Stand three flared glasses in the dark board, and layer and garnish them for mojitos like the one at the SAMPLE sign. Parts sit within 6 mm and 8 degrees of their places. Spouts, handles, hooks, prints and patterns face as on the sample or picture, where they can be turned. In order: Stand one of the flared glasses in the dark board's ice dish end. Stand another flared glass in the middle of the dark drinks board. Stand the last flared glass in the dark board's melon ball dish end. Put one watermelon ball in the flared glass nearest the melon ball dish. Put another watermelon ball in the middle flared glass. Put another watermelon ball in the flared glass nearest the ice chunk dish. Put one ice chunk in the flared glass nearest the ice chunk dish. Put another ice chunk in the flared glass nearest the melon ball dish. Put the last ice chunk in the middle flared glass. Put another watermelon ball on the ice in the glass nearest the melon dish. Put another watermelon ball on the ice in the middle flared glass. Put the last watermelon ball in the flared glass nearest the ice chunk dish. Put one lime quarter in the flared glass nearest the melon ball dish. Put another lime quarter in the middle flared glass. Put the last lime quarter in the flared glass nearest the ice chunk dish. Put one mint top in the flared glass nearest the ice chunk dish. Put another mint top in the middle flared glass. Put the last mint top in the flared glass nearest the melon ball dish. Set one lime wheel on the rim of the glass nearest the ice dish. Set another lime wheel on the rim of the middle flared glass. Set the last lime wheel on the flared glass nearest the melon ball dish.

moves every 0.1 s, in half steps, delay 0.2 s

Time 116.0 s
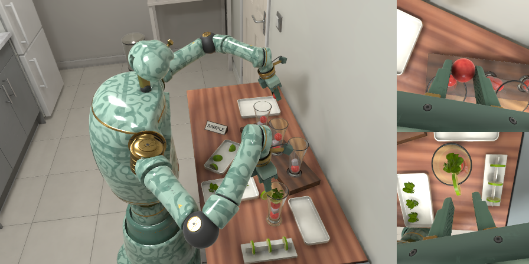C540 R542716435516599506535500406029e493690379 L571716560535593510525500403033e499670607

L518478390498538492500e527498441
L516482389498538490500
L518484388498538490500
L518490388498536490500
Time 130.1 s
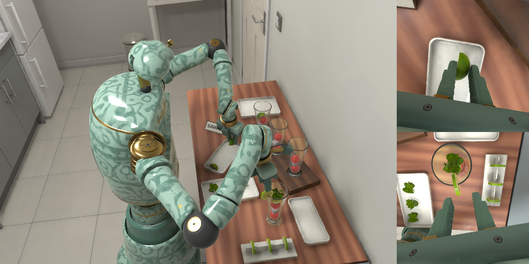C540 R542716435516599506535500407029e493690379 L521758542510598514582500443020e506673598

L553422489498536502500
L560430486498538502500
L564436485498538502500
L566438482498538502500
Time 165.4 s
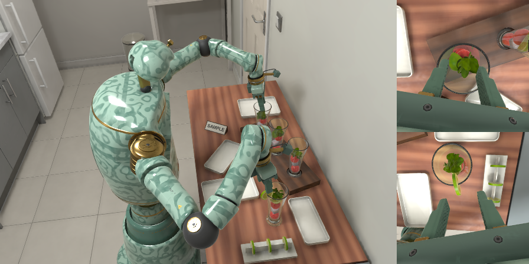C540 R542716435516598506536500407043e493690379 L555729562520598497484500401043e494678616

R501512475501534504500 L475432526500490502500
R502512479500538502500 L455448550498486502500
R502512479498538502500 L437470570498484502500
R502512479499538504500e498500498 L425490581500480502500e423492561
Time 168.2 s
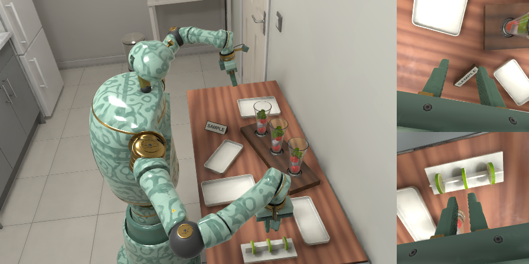C540 R545744413500600500401500488017e484693374 L526716594517598502511500401043e461674638

hold
R498502498
R497520496500502500500
R494542493
R494562493500502500500
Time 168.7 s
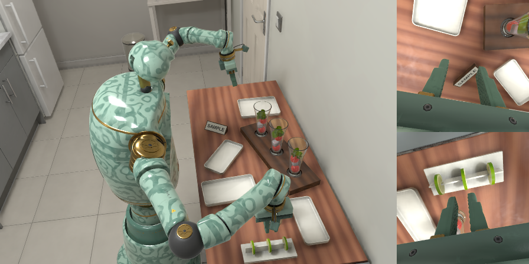C540 R545745412500600500401500489017e484693374 L526716594517598502511500401043e461674638

R497570495
R498560498
R498542500
R498522500
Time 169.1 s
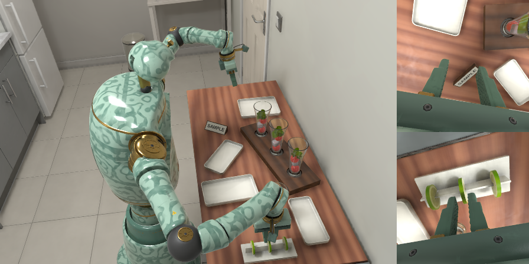C540 R544758411500600500400500490017e483696374 L526716594517598502511500401043e461674638

hold
R500500500
hold
R500498500500502500490
hold
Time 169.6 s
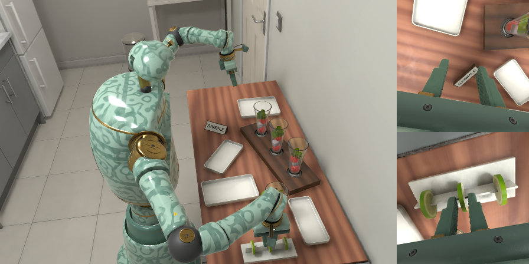C540 R544762411500600500400500490017e483698374 L526716594517598502511500401043e461674638

hold
hold
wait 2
R498474500
R498448500
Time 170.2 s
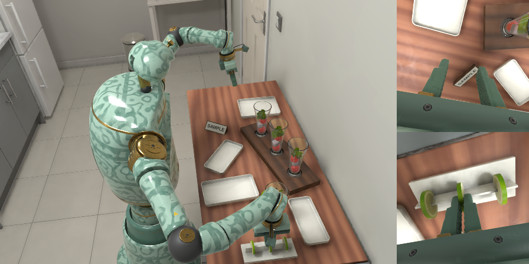C540 R544762411500600500400500491006e483698374 L526716594517598502511500401043e461674638

R500418500500496500500
R502402502500492500500
R512402508498480500500
R522410516496470501500
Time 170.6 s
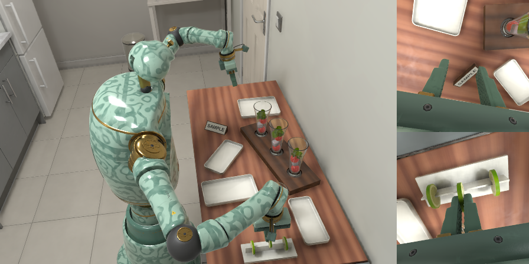C540 R544752411500600500401500490006e482695374 L526716594517598502511500401043e461674638

R527424523496464499500
R530436526496462499500
R533444532496462499500
R536448535496462499500
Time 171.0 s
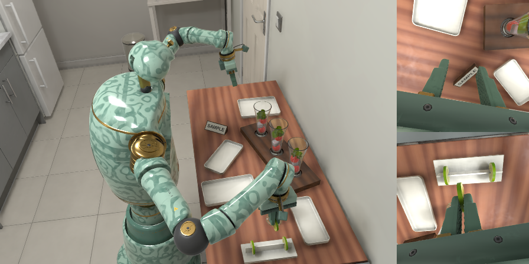C540 R548734414501600499404500471006e488691376 L526716594517598502511500401043e461674638

R537454541495462497500
R536458546497462496500
R535462550497462496500
R535466552497462496500
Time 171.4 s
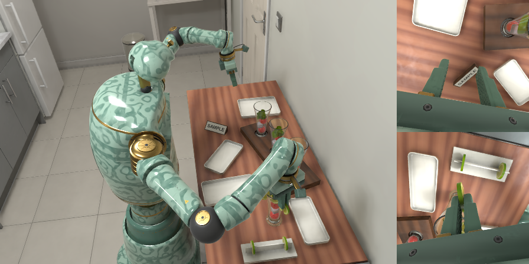C540 R555723422502600496416500446006e499689383 L526716594517598502511500401043e461674638

R534468554497462496500e541480543
R532472557497462496500e535474540
R529474561497462496500
R525476564497462496500
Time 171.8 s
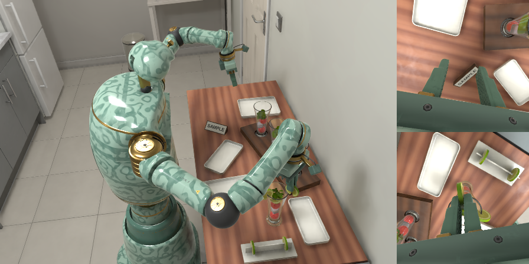C540 R563716433505600496434500425006e508685392 L526716594517598502511500401043e461674638

R524478565499462496500e532484546
R522480565499462494500
R518482568499462494500
R515486571499462496500
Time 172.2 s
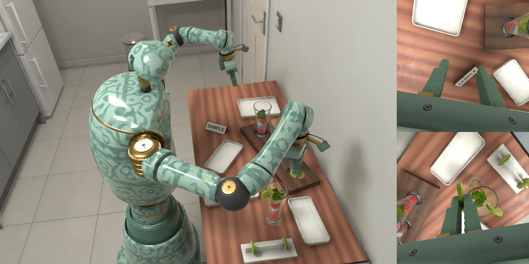C540 R569711446508600496458500409006e515681402 L526716594517598502511500401043e461674638

R511490571499462496500
R509492572501462496500
R505494573501462496500
R500496571501462496500
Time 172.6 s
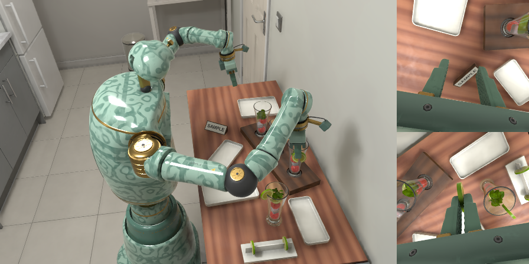C540 R572708461512599498485500401006e521681413 L526716594517598502511500401043e461674638

R497502572501462494500e515504542
R495508573501462496500
R491518575501464496500
R489530574501468496500
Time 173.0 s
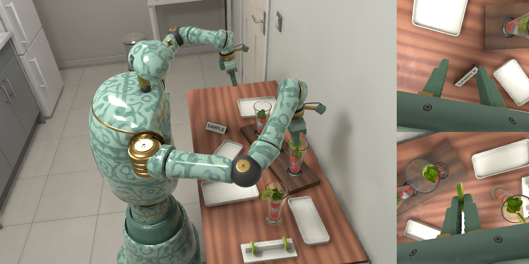C540 R573708476514599502513500401006e525682423 L526716594517598502511500401043e461674638

R491538555502476498500
R494538532502486498500
R496524511
R498510502
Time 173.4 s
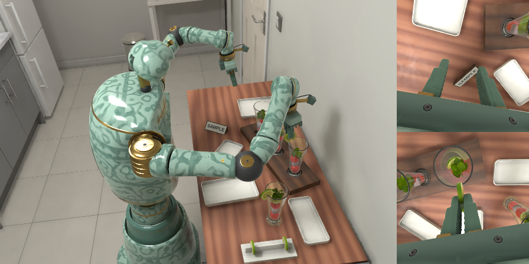C540 R571713490515599506535500406006e527688432 L526716594517598502511500401043e461674638

hold
hold
R500514500
R502528500
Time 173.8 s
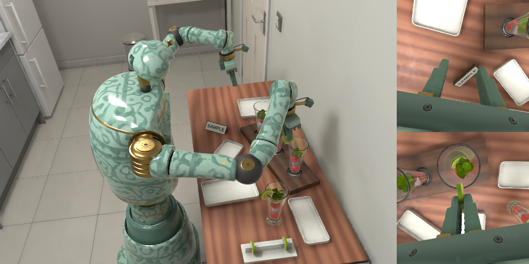C540 R571717492516598507537500407006e527691432 L526716594517598502511500401043e461674638

R504530499
R502526500
R502524502
R502524502
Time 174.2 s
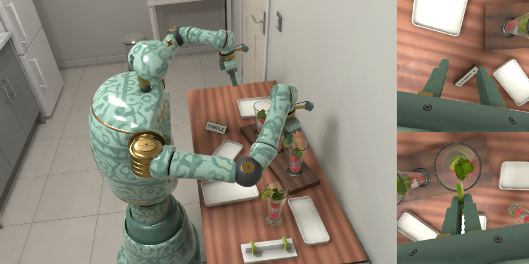C540 R571721492516598507537500407006e527694432 L526716594517598502511500401043e461674638

R504522501
R502520502
R502512500
hold
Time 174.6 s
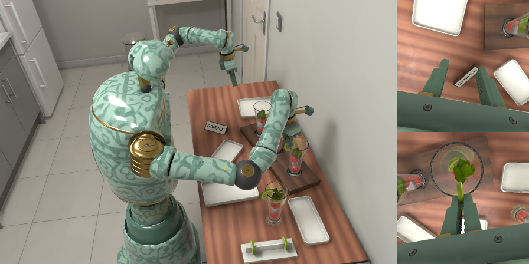C540 R572727492516598507537500407006e526698433 L526716594517598502511500401043e461674638

R500504500
hold
R500504500500500500511
hold
hold
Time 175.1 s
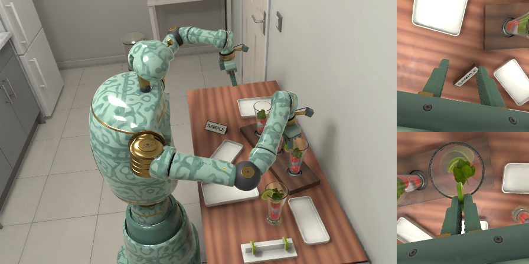C540 R572728492516598507537500407006e526699433 L525716594517598502511500401043e461674638

hold
hold
hold
R498472498
R497444496
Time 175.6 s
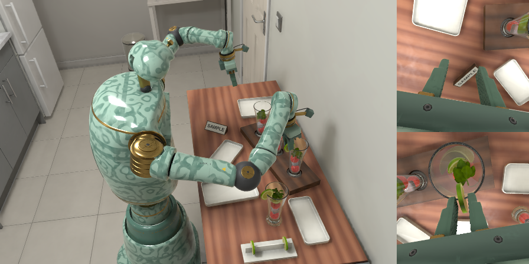C540 R572728492516598507537500407017e526700433 L526716594517598502511500401043e461674638

R498420488498508500500
R495414475498516502500
R491432455499528504500
R487458439499536504500
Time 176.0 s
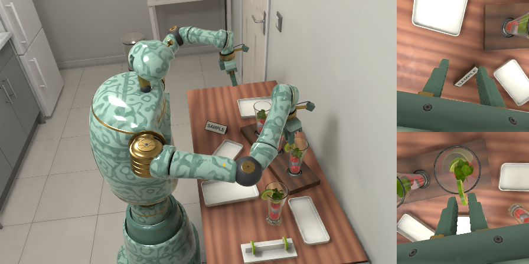C540 R572719492516599506535500406017e527692433 L526716594517598502511500401043e461674638

R486482433499540504500
R486494433501540504500e485486448
R487504435501540504500
R487508435501540504500
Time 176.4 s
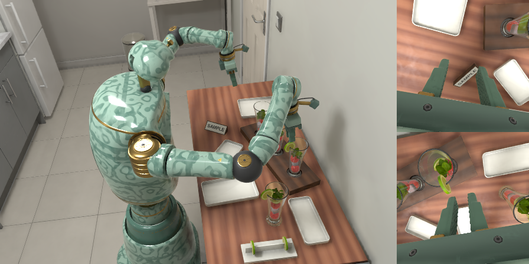C540 R570708480515599502512500401017e525681424 L526716594517598502511500401043e461674638

R487510435501538506500
R486512433499538506500
R487516435501540504500
R487518437501540504500
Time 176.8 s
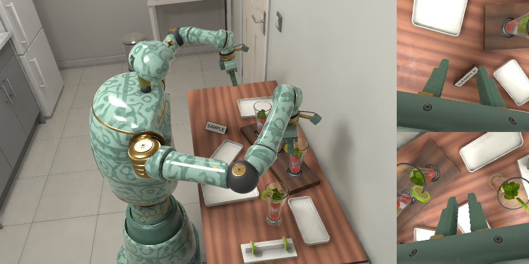C540 R568710467512599499483501401017e521680413 L526716594517598502511500401043e461674638

R485520438501540504500
R486520440501540504500
R487522439503540504500
R487524439503540504500
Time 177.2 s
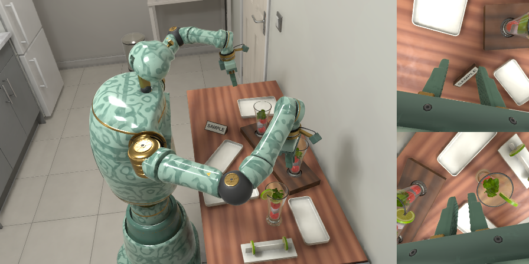C540 R565714453509600496455500411017e516679403 L526716594517598502511500401043e461674638

R487526439503538504500
R488528441503538504500
R488528443503540504500
R488530443503540504500
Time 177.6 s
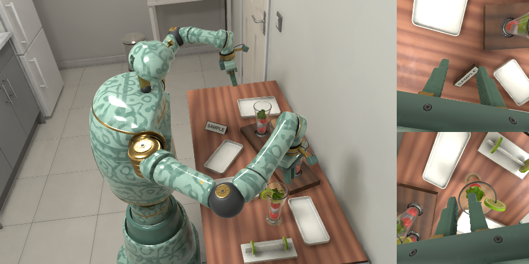C540 R563719440505600496431501427017e509681394 L526716594517598502511500401043e461674638

R489532445502540502500
R489534445502540502500
R489536447504540501500
R490540449504540501500
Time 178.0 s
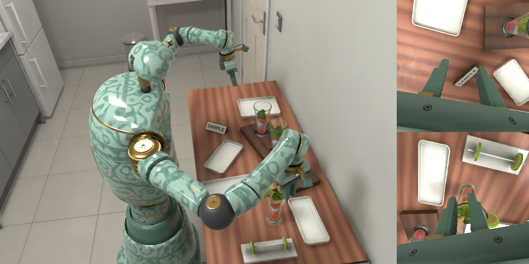C540 R560725429502600497413500450017e503684387 L526716594517598502511500401043e461674638

R490548451504538501500
R491554455504536501500
R494556469502526502500
R496550480500516500500
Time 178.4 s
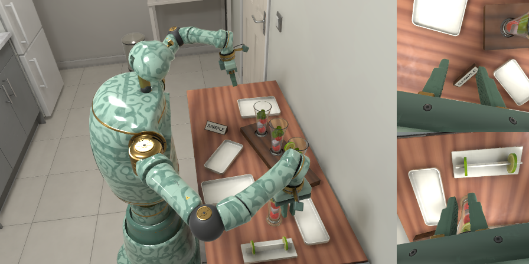C540 R558734418501600499403500477017e496687381 L526716594517598502511500401043e461674638

R498530492
hold
hold
hold
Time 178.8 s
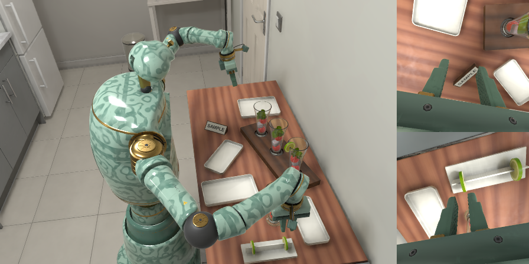C540 R557744413500600500400500491017e493690379 L526716594517598502511500401043e461674638

R500520500502502500500
R502544500502504500500
R502564500500506500500
R500568502500504500500
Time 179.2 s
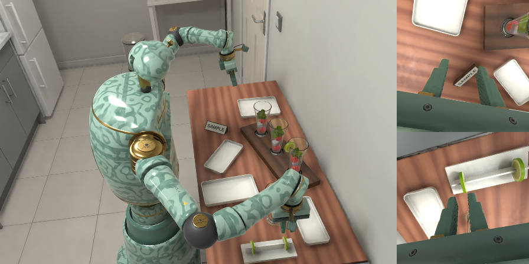C540 R557747413500600500400500492017e493691379 L526716594517598502511500401043e461674638

R498558502
R498542500
R500522500
hold
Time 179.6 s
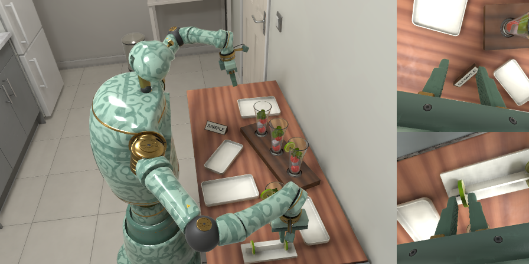C540 R557760413500600500400500494017e494696380 L526716594517598502511500401043e461674638

hold
hold
R498498500500500500490
hold
hold
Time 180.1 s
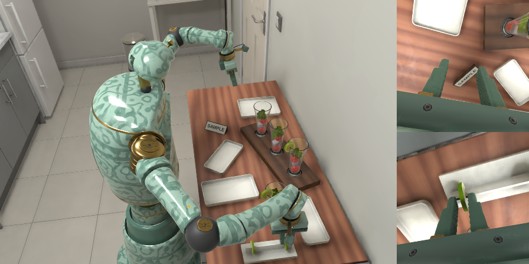C540 R558762413500600500400500494017e494697380 L526716594517598502511500401043e461674638

hold
hold
hold
R500472500
R500444500
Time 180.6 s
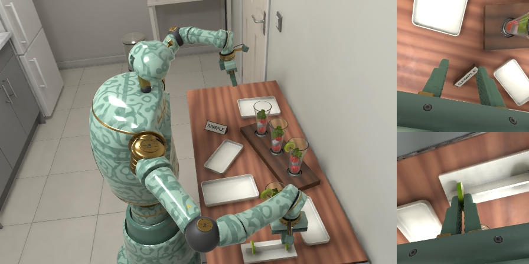C540 R557762413500600500400500494006e494697380 L526716594517598502511500401043e461674638

R498414500500498500500
R496396503498492500500
R498388511498482500507
R498392521496472501500
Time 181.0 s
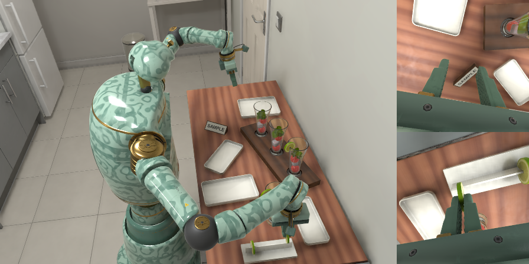C540 R557749413500600500400500493006e493693380 L526716594517598502511500401043e461674638

R499404533496464501500
R499416543496462499500
R498426551496460499500
R498434560496460499500
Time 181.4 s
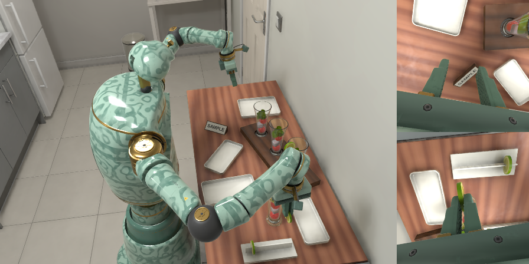C540 R558728418501600499404500472006e496686381 L526716594517598502511500401043e461674638

R498442570496460499500
R497450576496460499500
R496456580498460498500
R497462582498462498500
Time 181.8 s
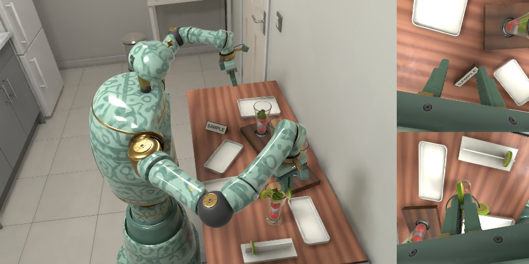C540 R557714432503600496416500445006e503680387 L526716594517598502511500401043e461674638

R499468584497462496500
R500474588497460496500
R498480590499460496500
R498484590499460496500
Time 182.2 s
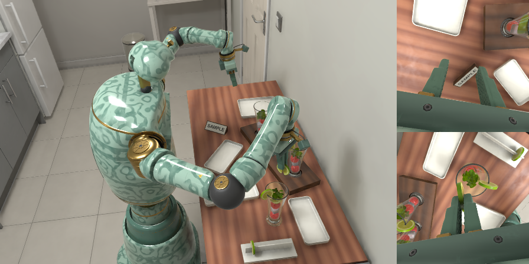C540 R557707449506600495435500424006e511674397 L526716594517598502511500401043e461674638

R498488588499460496500
R498488590499460496500
R499492592499460496500
R501496592499462496500
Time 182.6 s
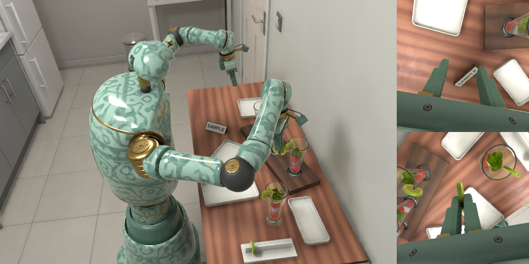C540 R557704468509599496461500408006e518672409 L526716594517598502511500401043e461674638

R501498592499462496500
R499502592501460496500
R499504592501460496500
R499508592501460496500e513512571
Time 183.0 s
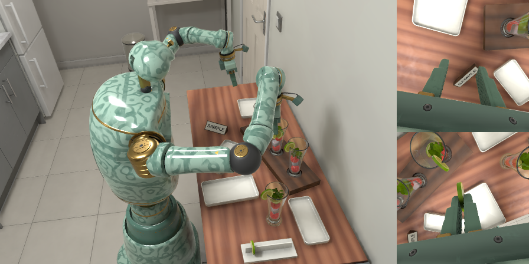C540 R557703488512599498488499401006e524672425 L526716594517598502511500401043e461674638

R501512592501460496500e509520572
R500518590503460495500e509534576
R501532592503464495500e506548580
R504544589501470496500e500552580
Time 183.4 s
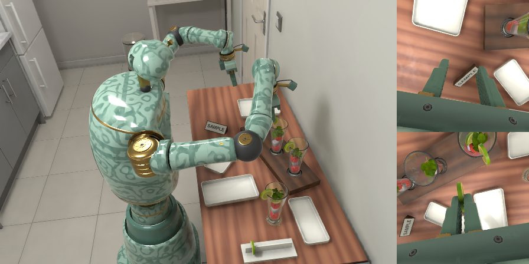C540 R557705507514599502518500402006e527675441 L525716594517598502511500401043e461673638

R503546565501480496500e496550558
R501544536502490498500
R500526512
R500512502502498500500
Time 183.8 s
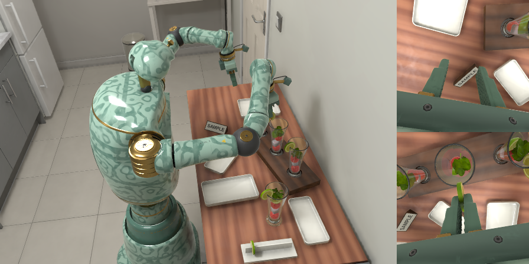C540 R558714523516599506536500407006e527685456 L526716594517598502511500401043e461674638

hold
hold
R502512500
R504526501
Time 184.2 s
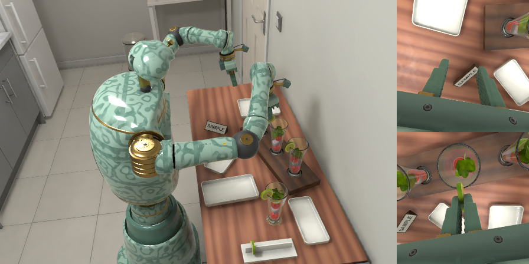C540 R558717524516599507538500407006e527689457 L526716594517598502511500401043e461674638

R505530503
R504526501
R504522501
R504522501
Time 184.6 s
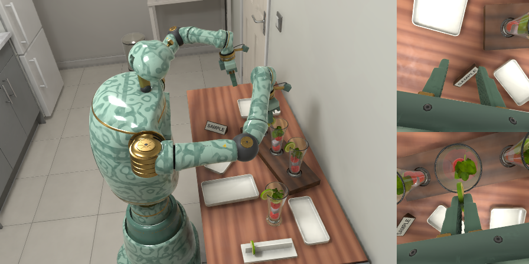C540 R559722525515599507537500407006e527692458 L526716594517598502511500401043e461674638

R502522502
R502520502
R502512500
hold
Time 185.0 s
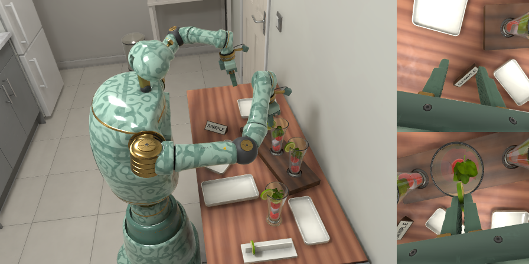C540 R559727525516599507537500407006e526696458 L526716594517598502511500401043e461674638

hold
R500502500500500500511
hold
hold
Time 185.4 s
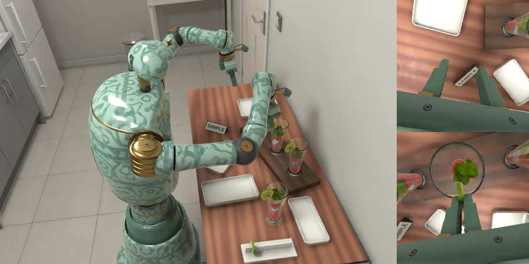C540 R559727525516599507537500407009e526697458 L525716594517598502511500401043e461674638

R500498498
hold
hold
hold
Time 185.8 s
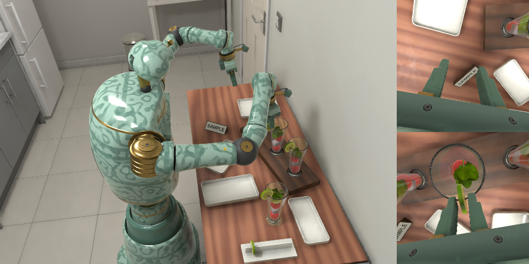C540 R560728525516599507537500407017e526697458 L526716594517598502511500401043e461674638

R498476500
R498448498
R490426492500504500500
R481420479500510500500
R465434458498518500500
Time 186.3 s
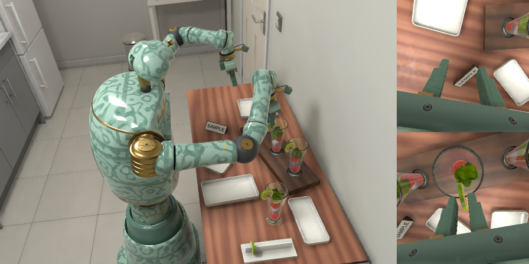C540 R560723525516599507538500407017e526693458 L526716594517598502511500401043e461674638

R450456437498528502500
R445478423500536502500
R447492421500538502500
R449500423498538502500
